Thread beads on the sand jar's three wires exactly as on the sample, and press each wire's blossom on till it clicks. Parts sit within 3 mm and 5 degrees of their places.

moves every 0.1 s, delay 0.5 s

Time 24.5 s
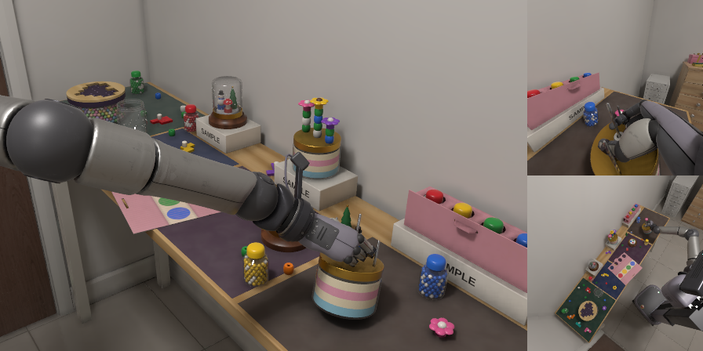C528 R536629432551568552572500430011t513523604i513556605m505538553r491537547e442564390

R495488494t501493500i501509500
R493487491
R490488489i501508500
R490489488
R489491488t500495500i499507500m500499505r500498504
R490492489t500505499i500496499m500499509r500497508
R490493490t500511498i500489498m500499505r500498505
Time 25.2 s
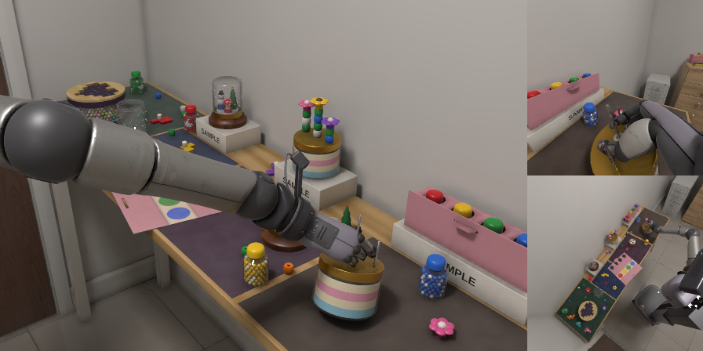C528 R535627431550568553572500431014t513521605i513558606m505538553r491537547e441563388

R491492492t501515497i502485497m500500499r500501500
R492491494t500496501i499502501m500500502r500500502
R492487494t499489503m500499503
R494481495t499489503
R494474497t499493501m500500502r500500502
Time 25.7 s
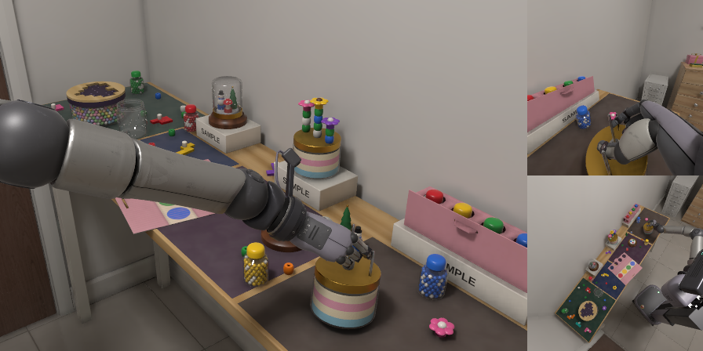C528 R532624426551568553572500431011t513523604i513558605m506537559r491534552e436561381

R495468498t500498500r500500501
R495466498
R496468498t500501500
R497476499
R498484499
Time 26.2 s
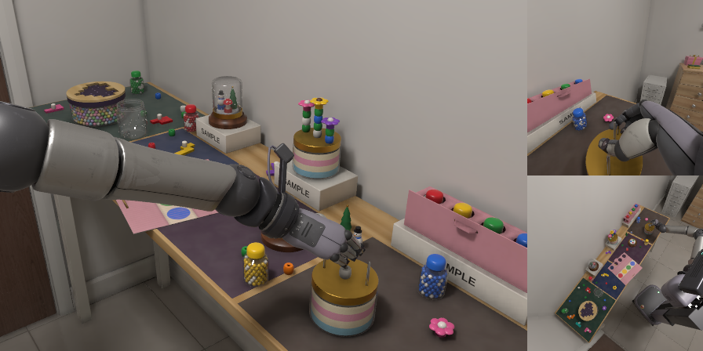C528 R529620423551568553572500431011t513522605i513557605m506536561r491534555e434560378

R499491500
R499495501
hold
hold
hold
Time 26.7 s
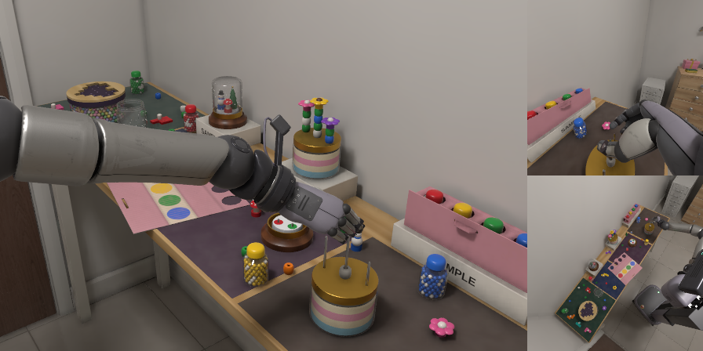C528 R528609422551568553572500431013t513521605i513558606m506536562r491534556e430556374

R497504497500499500500
R495511493
R491521486500497499500
R488530480501495499500
R484539473501492498500
R480547467502491498500
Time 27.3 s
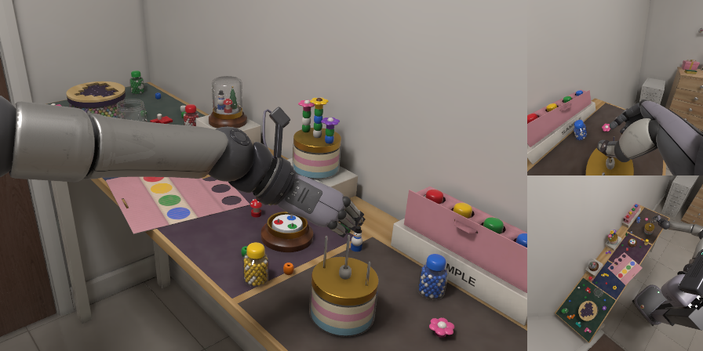C528 R528607422551568553572500431013t513521605i513558606m506536562r491534556e429555374

R479553464502489498500
R480556465502489498500
R485555475501490499500
R492551487501493500500
R498542499
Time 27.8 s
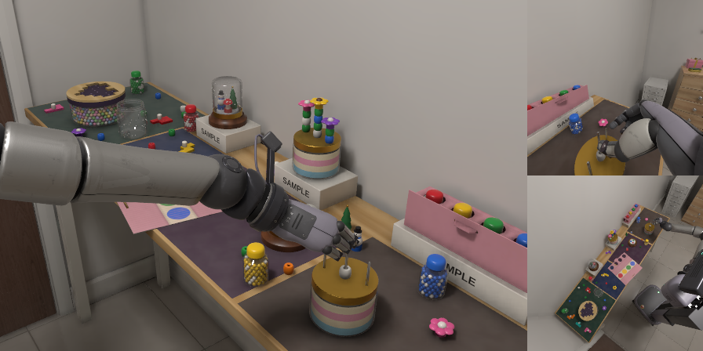C528 R524617415548567557576500435013t513521605i513558606m506536562r491534556e425561368

R503532507
R505520511500499500500
R506510512
R506503511
R506500511
